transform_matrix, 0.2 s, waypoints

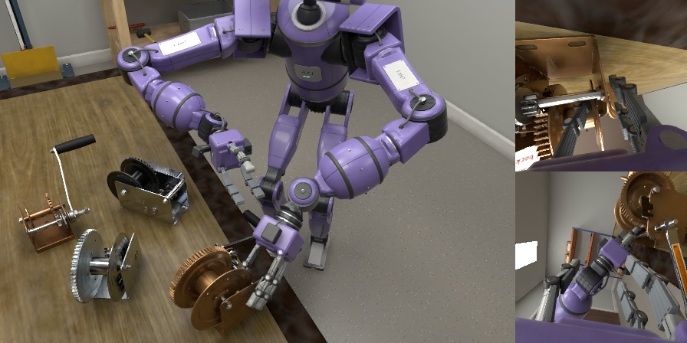R 650 -5 203, 73 69 0, 0 0 -100, 80. L 870 72 89, 81 -25 -53, 30 95 0, 44. Camera 1415 275 907, -73 -25 -64, -32 95 1
right matrix: 0.686 -0.001 0.728 0.650 -0.728 0.000 0.686 -0.005 0.000 -1.000 0.000 0.203; gripper: 0.080
left matrix: -0.507 0.297 0.809 0.870 0.159 0.955 -0.251 0.072 -0.847 0.002 -0.531 0.089; gripper: 0.044

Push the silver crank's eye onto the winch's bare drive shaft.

right matrix: 0.686 -0.001 0.727 0.650 -0.727 0.000 0.686 -0.005 0.000 -1.000 -0.001 0.203
left matrix: -0.517 0.262 0.815 0.872 0.134 0.965 -0.226 0.072 -0.845 -0.007 -0.534 0.089; gripper: 0.060
